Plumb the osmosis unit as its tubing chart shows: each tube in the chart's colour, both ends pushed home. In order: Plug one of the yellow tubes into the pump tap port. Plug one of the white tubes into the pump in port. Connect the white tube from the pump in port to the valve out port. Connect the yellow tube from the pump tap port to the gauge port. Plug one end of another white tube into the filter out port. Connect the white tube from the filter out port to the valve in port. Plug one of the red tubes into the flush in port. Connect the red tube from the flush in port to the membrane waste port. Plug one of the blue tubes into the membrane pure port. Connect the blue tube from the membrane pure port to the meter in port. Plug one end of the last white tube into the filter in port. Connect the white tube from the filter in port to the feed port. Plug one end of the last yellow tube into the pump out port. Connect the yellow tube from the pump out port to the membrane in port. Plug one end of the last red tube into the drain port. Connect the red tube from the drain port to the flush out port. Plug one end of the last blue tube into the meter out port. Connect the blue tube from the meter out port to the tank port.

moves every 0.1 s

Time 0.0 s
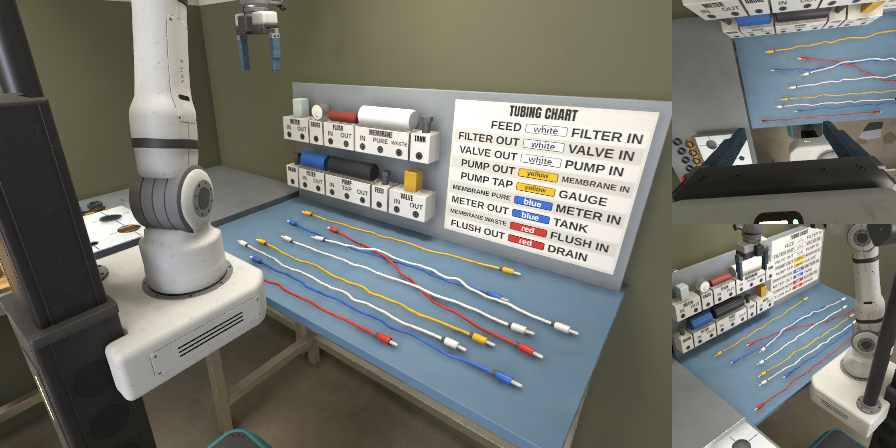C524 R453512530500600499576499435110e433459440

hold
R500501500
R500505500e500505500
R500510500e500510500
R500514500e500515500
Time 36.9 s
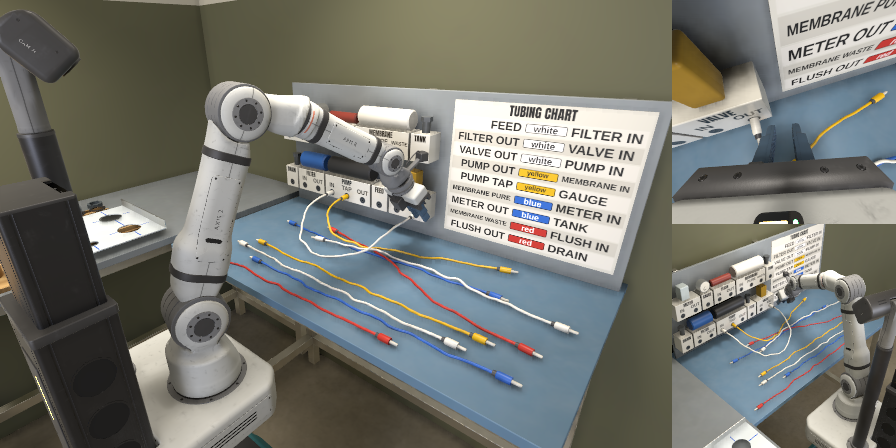C524 R559607504550580533555500416022e458525439

R538511472501524500500
R539510470500525500500
R539509468500525500500
R538507468500525500500
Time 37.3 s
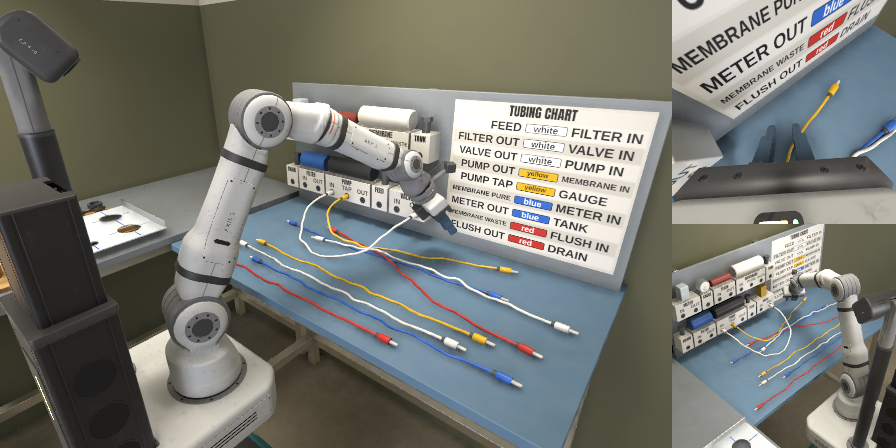C524 R576612492559580513521501402022e467529442

R539505468500526500500
R539505470499526500500
R537507472499524500500
R533509476500522500500
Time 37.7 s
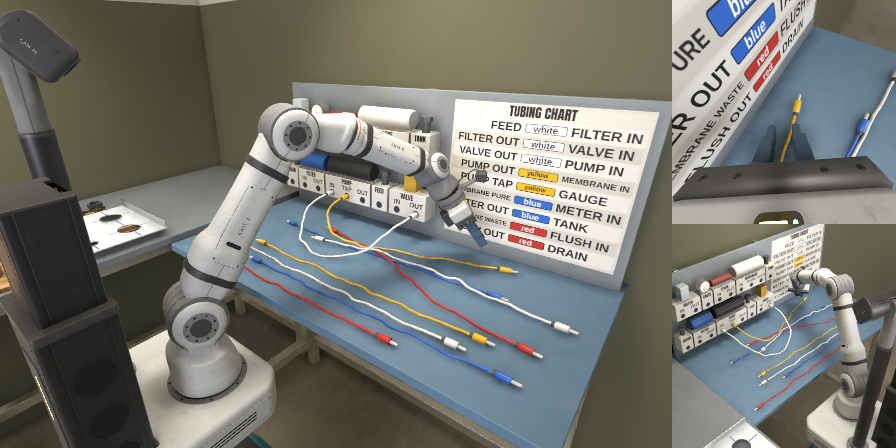C524 R593614479559580491484500401022e480536445

R527513481500520499500
R520516487500516499500
R512516493500511500500
R506512496499507500500
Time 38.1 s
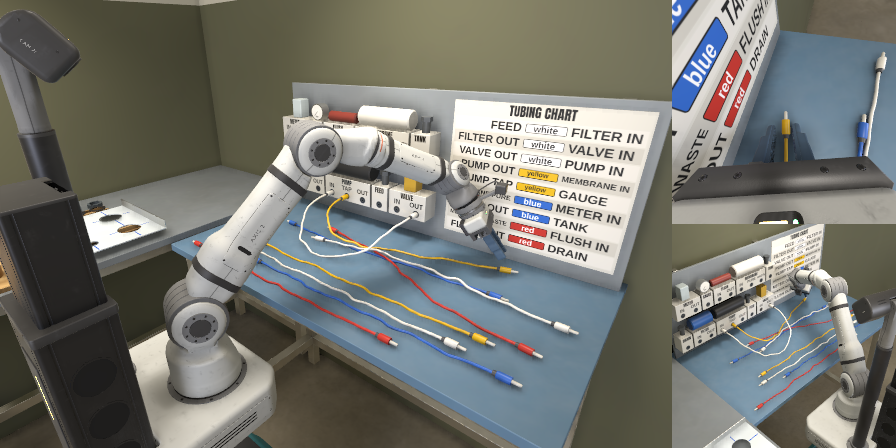C524 R602620473556580478462501408022e490545449

R503508499
R501504500500501500500
hold
hold
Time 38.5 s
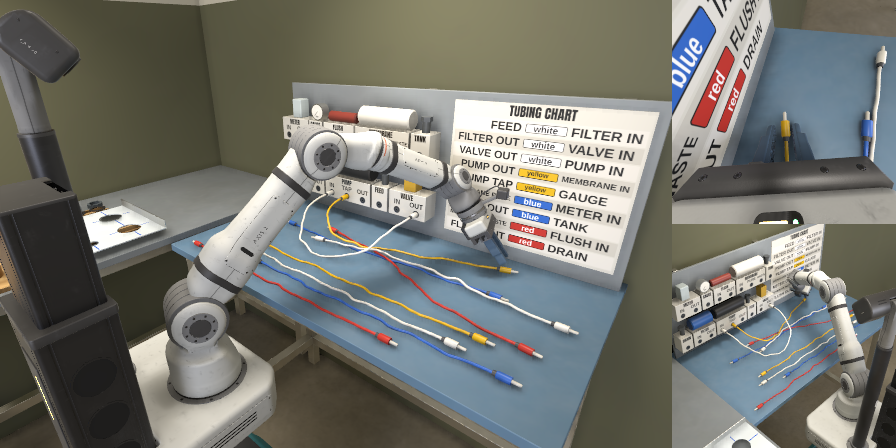C524 R603623473555580475457500410022e491547450

R502505498500501500500
R503510497
R503514498500501500500
R502513499
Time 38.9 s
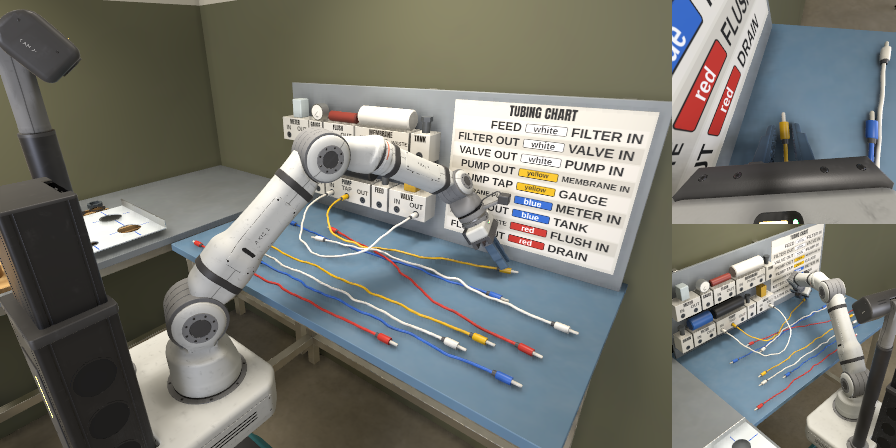C524 R604626472554580474456500410022e493548450

R501511500
R500508500
R500504500
hold
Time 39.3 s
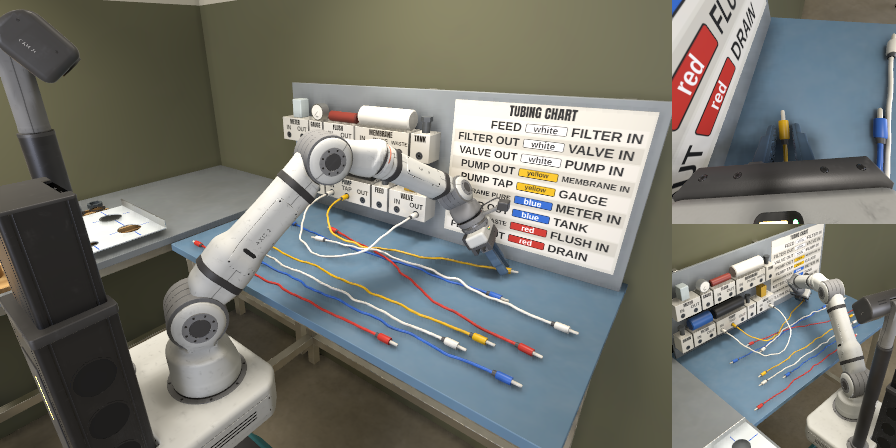C524 R604630472554580474456501410022e494549451

hold
R500502500500501500478
hold
hold
hold
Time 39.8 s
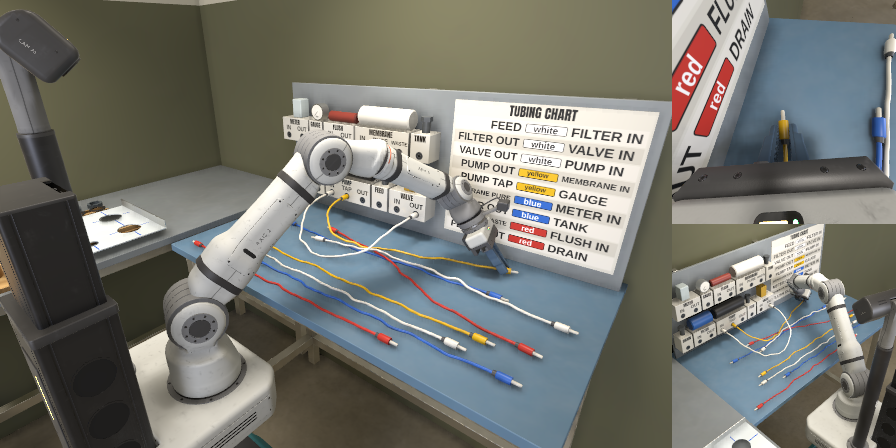C524 R604630471554579473455500411014e494549451

hold
hold
R498497501500499501500
R495489503500498501500
R488480506500497500500
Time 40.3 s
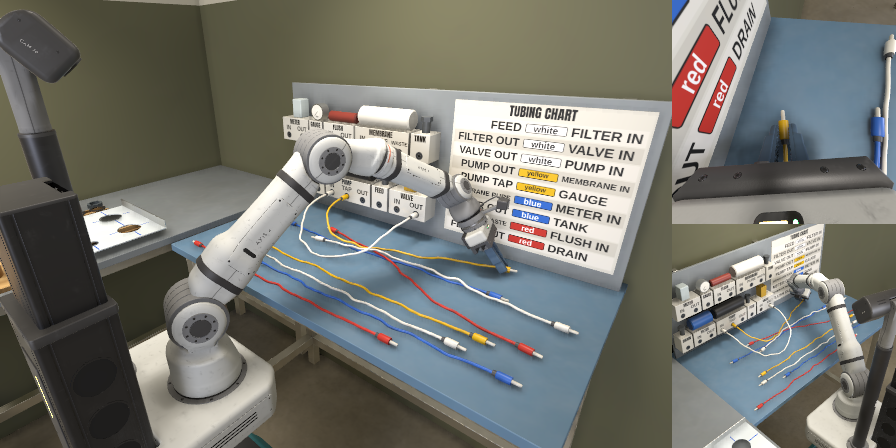C524 R603628472554580474457500410013e493548450

R480476510500495499500
R470475515500493500500
R461475520500491500500
R454475524500489500500
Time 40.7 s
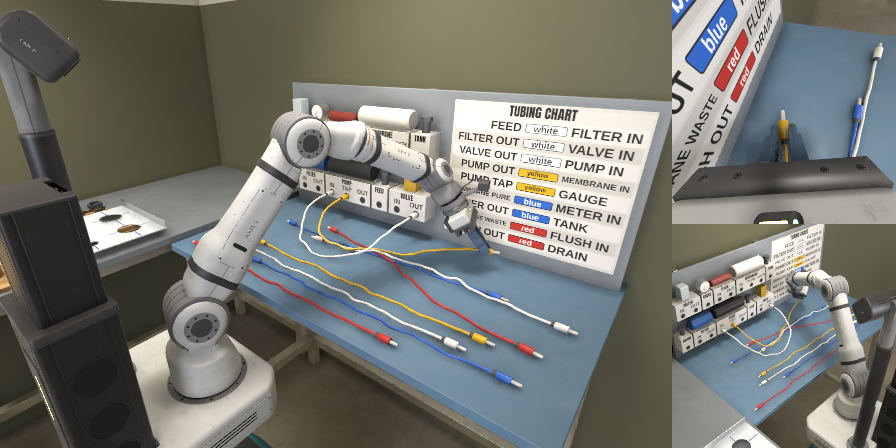C524 R591618478557579480466500406013e481538449

R450476526500488501500
R447477527500488501500
R447478529500487501500
R448478531500487501500
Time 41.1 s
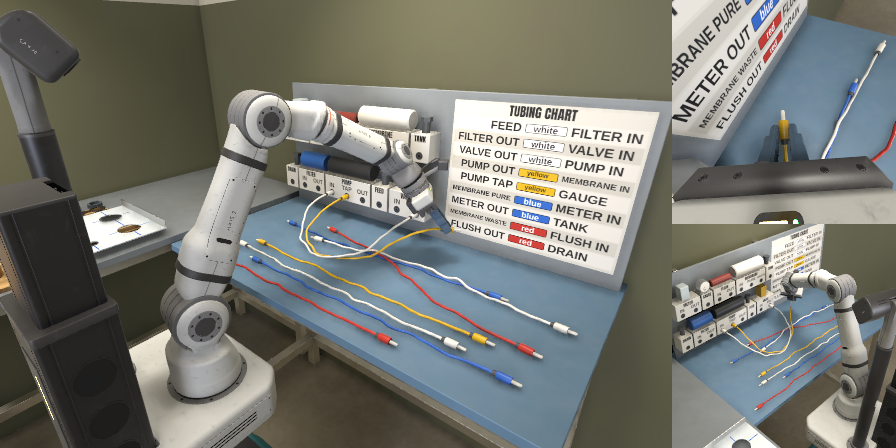C524 R568607490560579490484500401013e463528445

R450479533500487501500
R452479536500487500500
R454479539500487500500
R455480542500486501500
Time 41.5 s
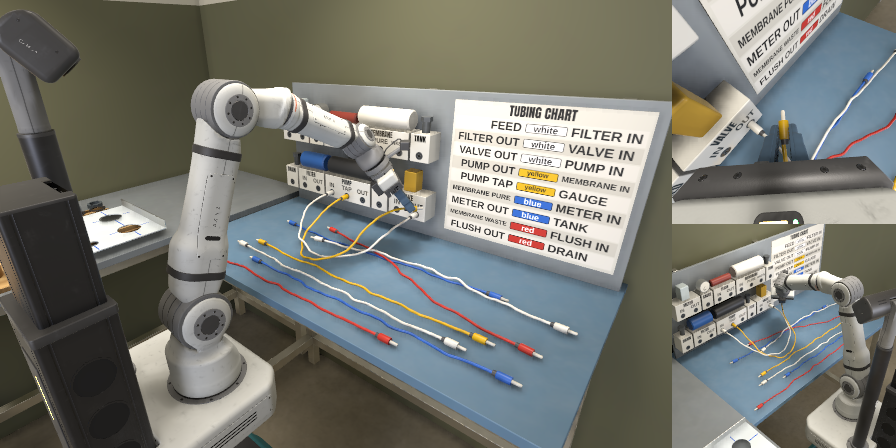C524 R547598505561579502504500400013e450523441

R456480543500486501500
R457479543501487501500
R457479543501487500500
R456480543500487500500
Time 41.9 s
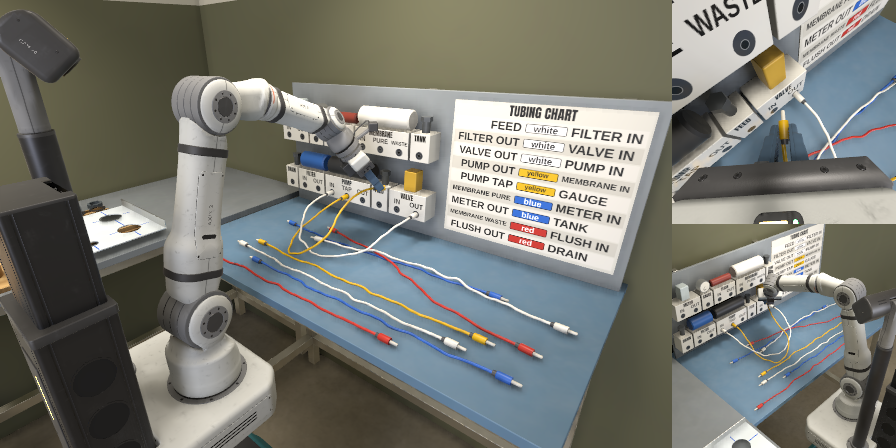C524 R528590523559579514524500403013e442522440

R455479542500487501500
R455479541500486501500
R455478539500486500500
R454478539500487500500
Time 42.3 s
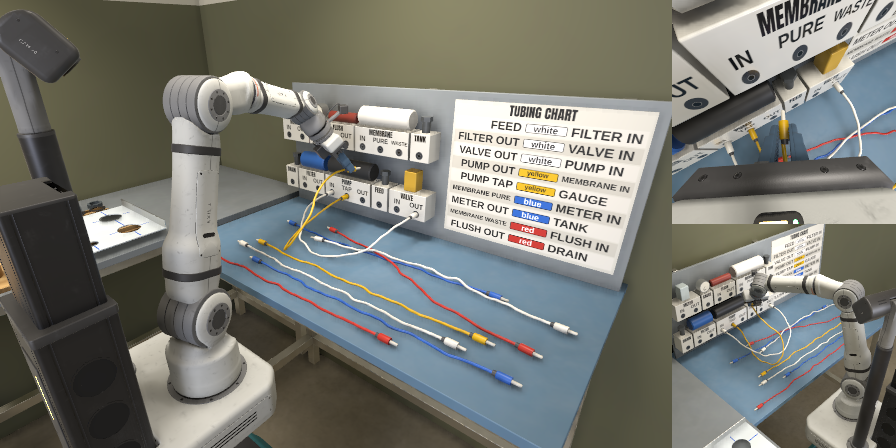C524 R508580540555580525543499410013e438521442

R453478538501487501500
R453478538501486501500
R453478537500486500500
R457481537500487500500
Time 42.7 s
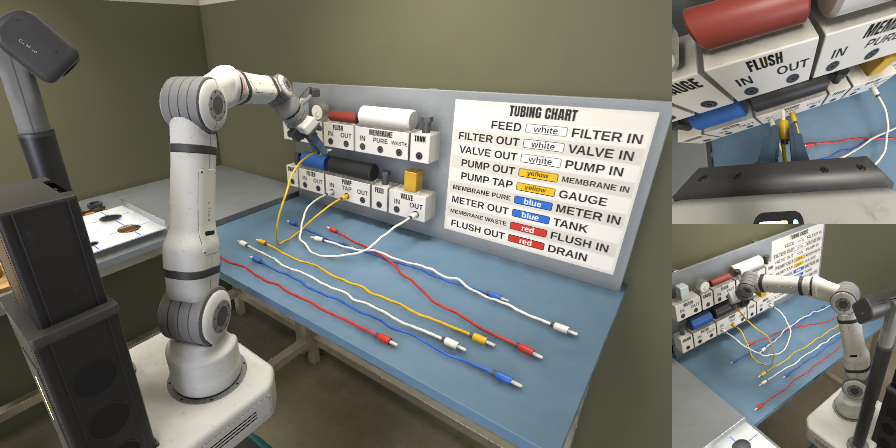C524 R487571556549580536560499420013e435522446

R464485535500488500500
R475490531500489500500
R485497527501491500500
R495502521501493500500
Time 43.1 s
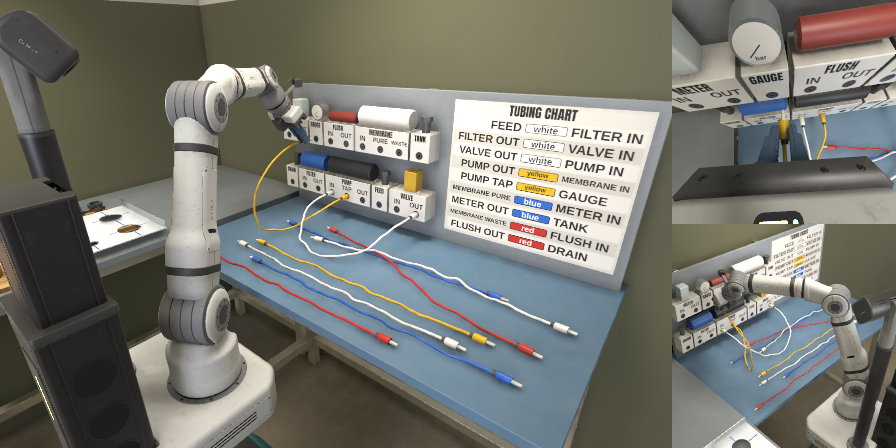C524 R475567570542580543572499431013e434525453

R503504515500495500500
R506505509500497500500
R505503505
R502501502
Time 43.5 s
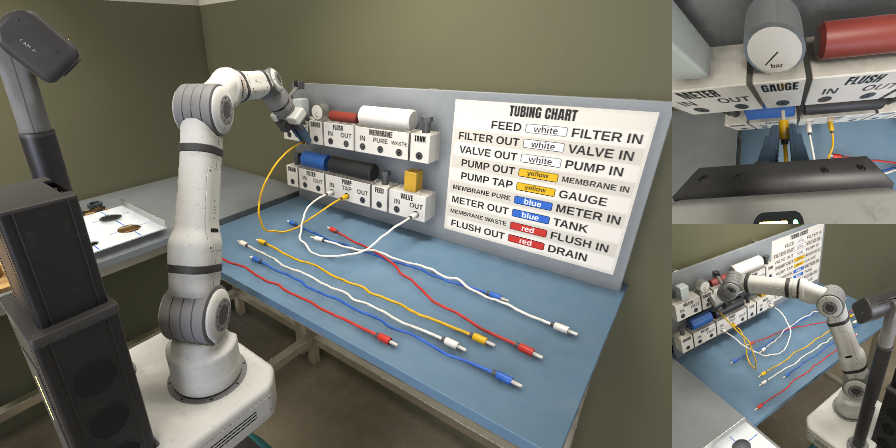C524 R477568575540580545575499434013e436526457

hold
hold
hold
hold
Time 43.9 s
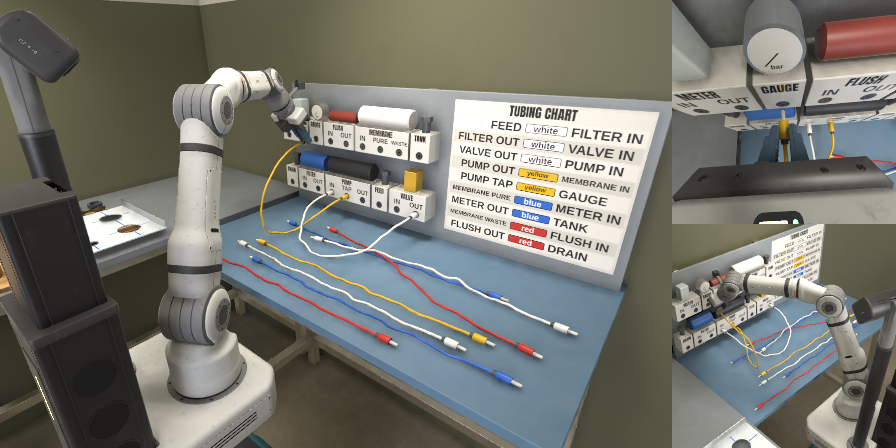C524 R477568575540580545575499434013e436526457

hold
hold
R502499501
R504499503
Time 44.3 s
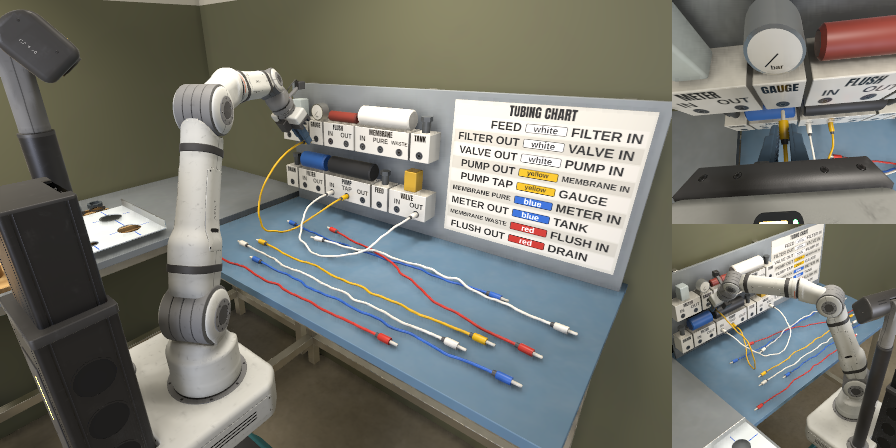C524 R477568575540580545575499434013e436526458

R504499504
R504499504
R504499504
R504500504
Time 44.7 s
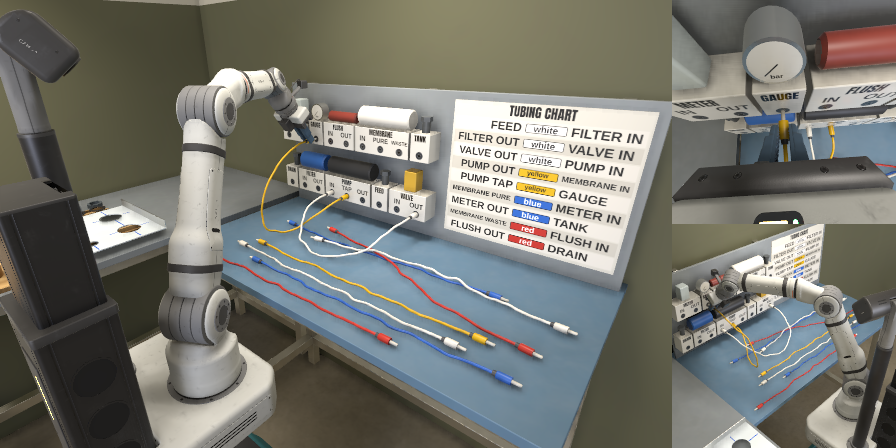C524 R479568577540580545575499434013e437527460

R504500504
R504500504
R505500505
R505500506
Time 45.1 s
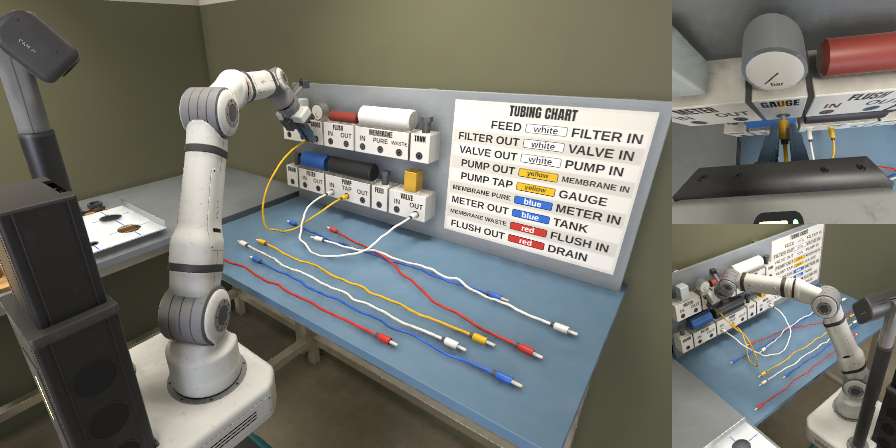C524 R480568578540580545575499434013e437528462

R505500505
R506500506
R507500507
R507500508
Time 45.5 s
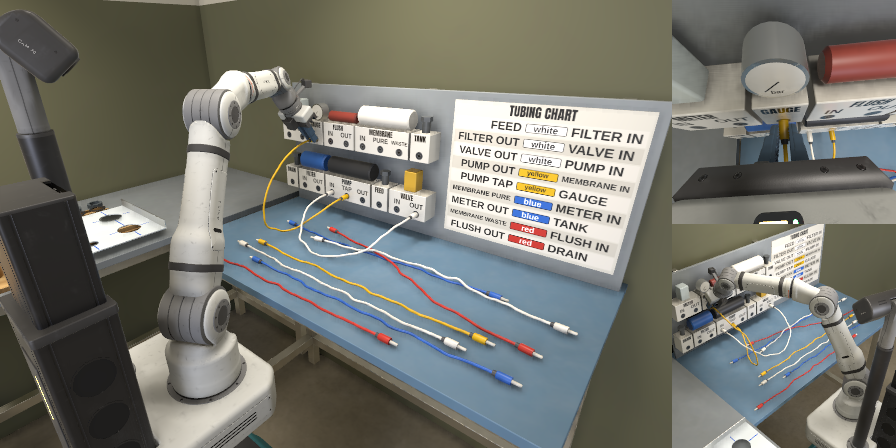C524 R482568580539580544575499434013e438529464

R501500501500500500500
R501500501501500500500
hold
hold
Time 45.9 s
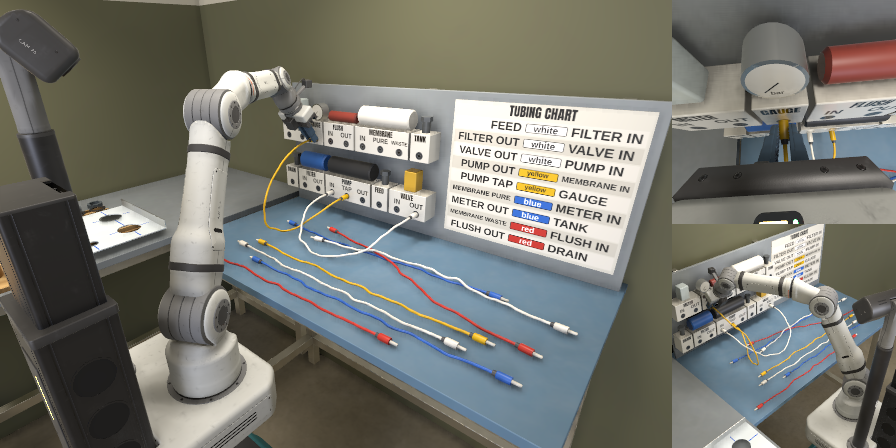C524 R482568580539580545575500434013e438529464

hold
hold
R500500500501500499500
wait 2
R500500500500500500515
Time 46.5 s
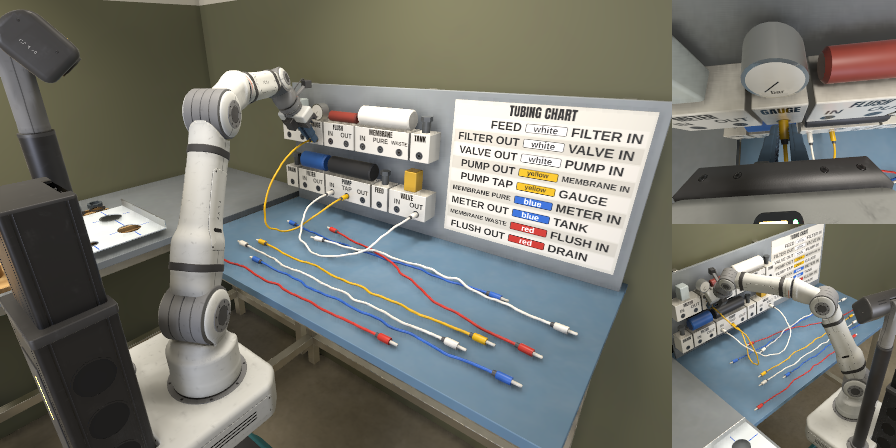C524 R482568580540580545576500434013e438529463

R500500500500500500509
hold
hold
hold
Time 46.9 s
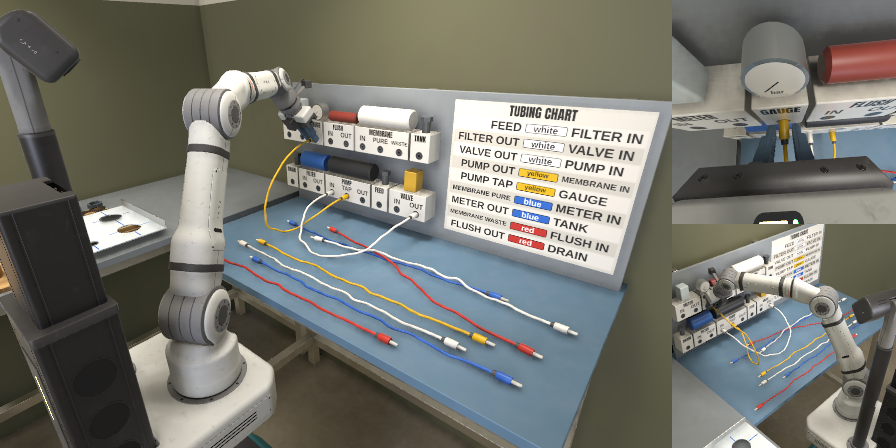C524 R482568580540580545576500434022e438529463

hold
R499499499
R495494495500499500500
R492489489500497500500
R491490483500494500500
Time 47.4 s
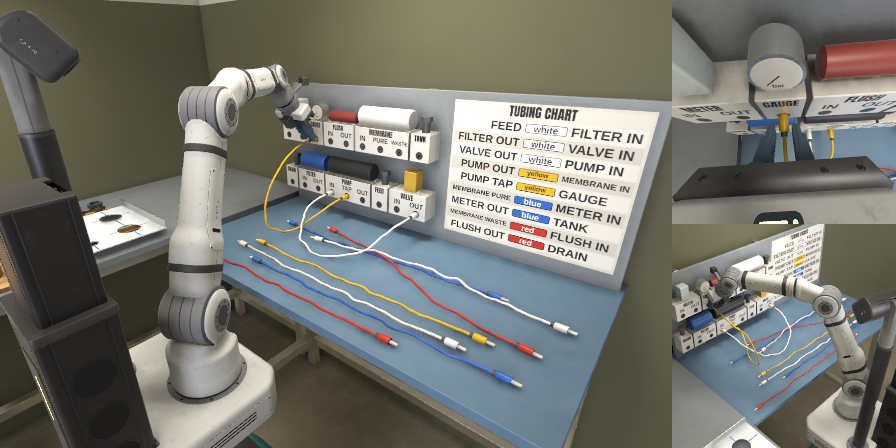C524 R479565577538580547578500437022e437528460

R492494479500491500500
R494501474500487500500
R496508469500483500500
R499516465500479500500
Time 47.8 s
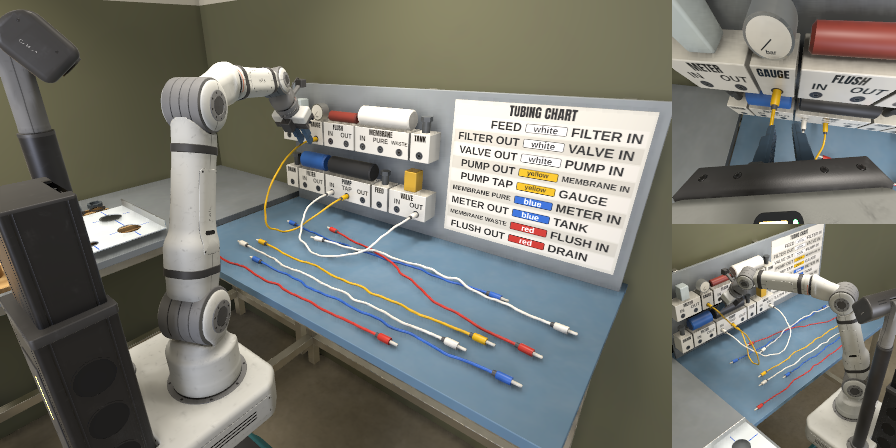C524 R477567565527580554590500456022e436522446

R499521463500476500500
R497524463500475500500
R494525464500475500500
R494526466499475500500
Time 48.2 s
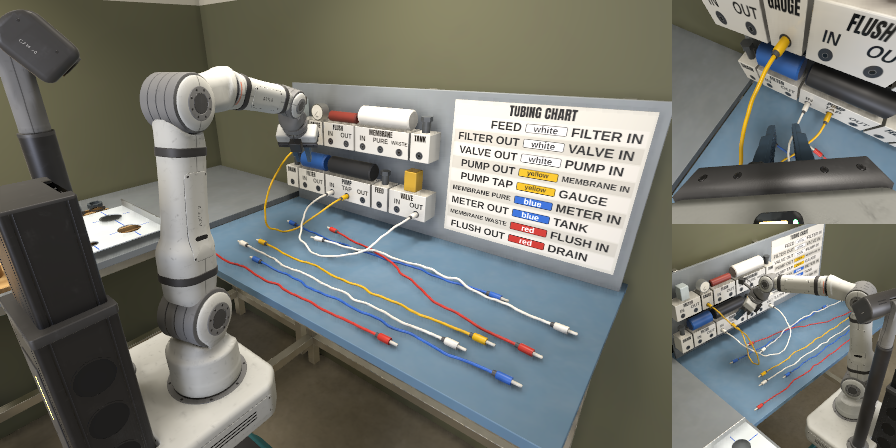C524 R475578549505579561600500491022e434519431

R495527468499475499500
R499529471499475499500
R504530472499475500500
R511532474500474500500
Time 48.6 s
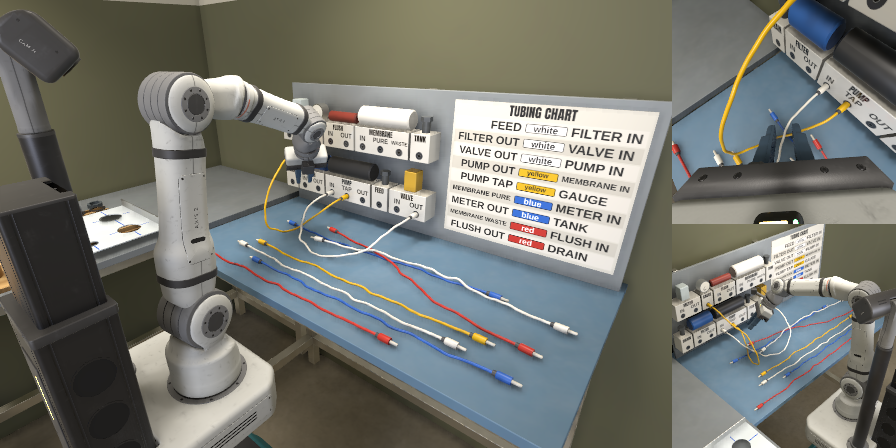C524 R476590536483580558596500529022e434519428

R516532475500474500500
R519533475499474500500
R519533476499475499500
R517534479500476499500
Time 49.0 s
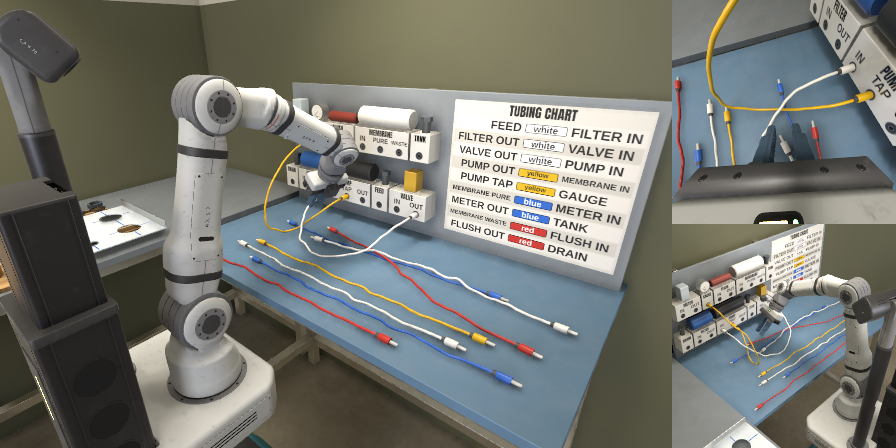C524 R484605526463580548578500562022e444521436

R514534482500477500500
R510533487499479500500
R505530492499482499500
R500525496500487499500
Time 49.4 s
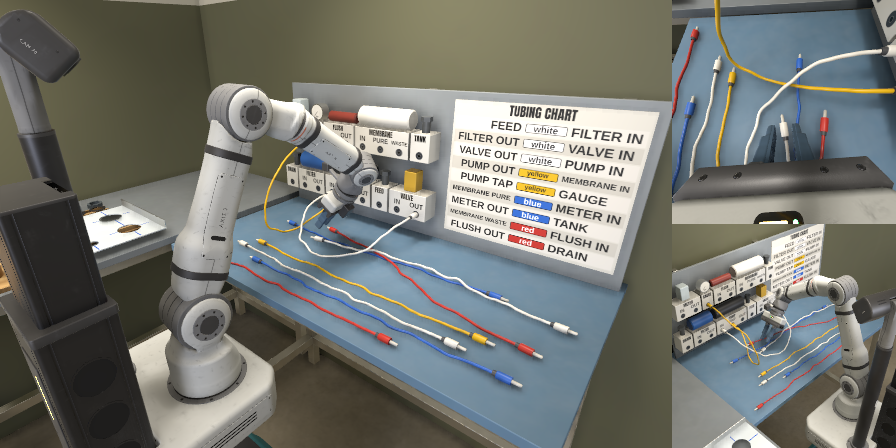C524 R487618521450580534557500582022e456526445

R498519499500492500500
R498511501500496500500
R499505501500498500500
R499502500
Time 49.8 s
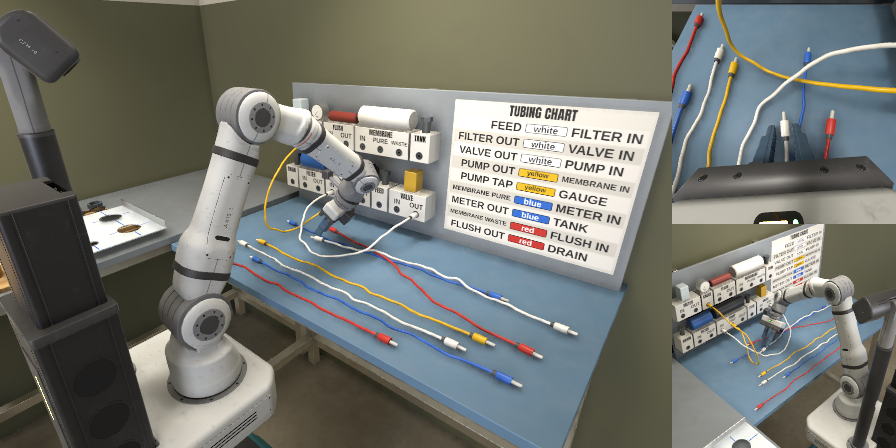C524 R487623521448579532552500586022e459528448

hold
hold
hold
R499502501
R498504502500499499500
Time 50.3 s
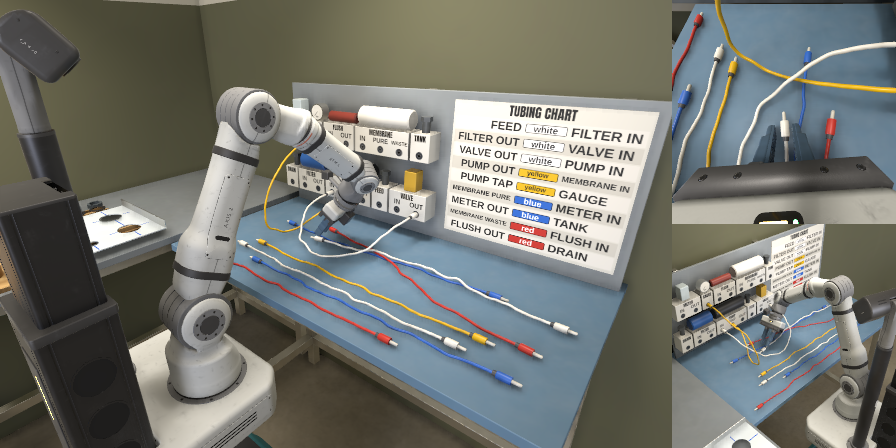C524 R487623521448579532552500586022e459528449

R496508502499499499500
R494512502
R495511499
R498508497
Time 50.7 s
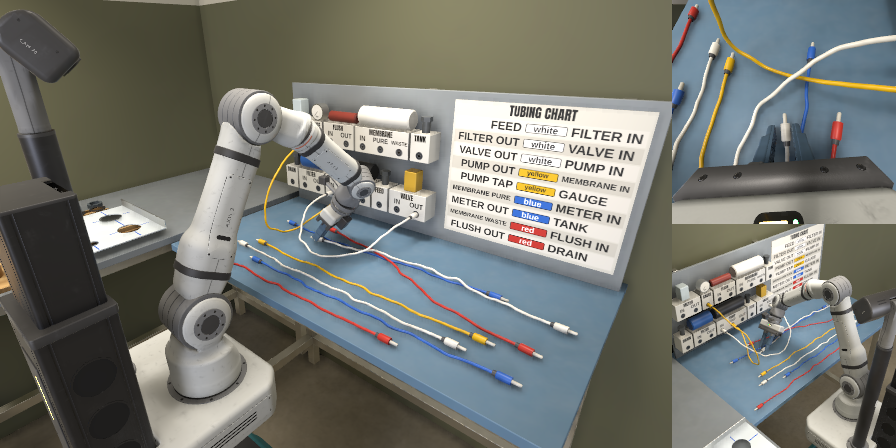C524 R485627522449580530551500586022e460529450

R501506497
R502506499
R501504500
hold
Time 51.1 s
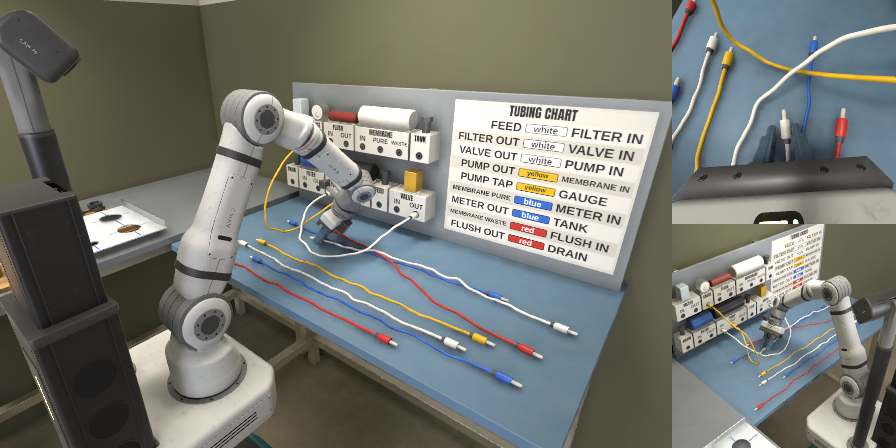C524 R485630521449580531551500586022e461529451

hold
R500501500500500500478
hold
hold
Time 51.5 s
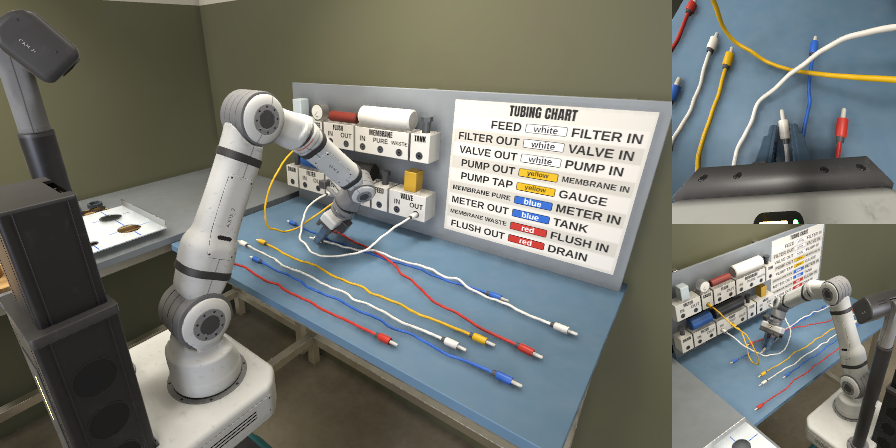C524 R485630521448580531551500586017e461529451

hold
hold
hold
R499497499
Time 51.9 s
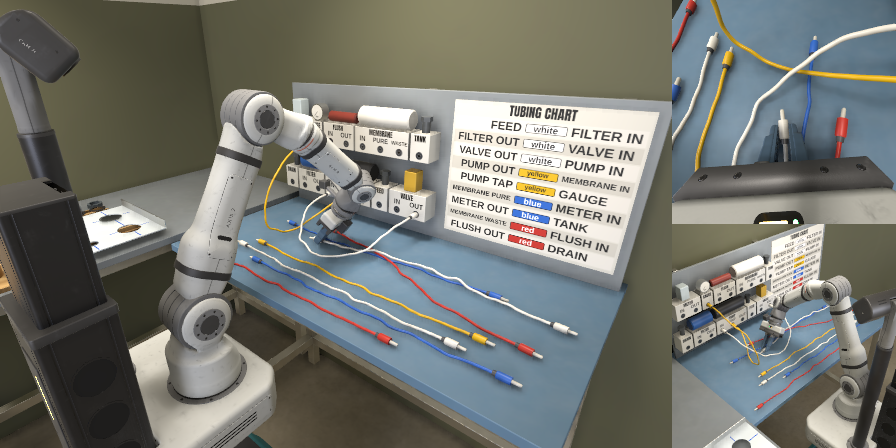C524 R485630521448580531551500586013e461529451

R497491497500501500500
R493481496500503500500
R489473497500506500500
R483465500500509500500
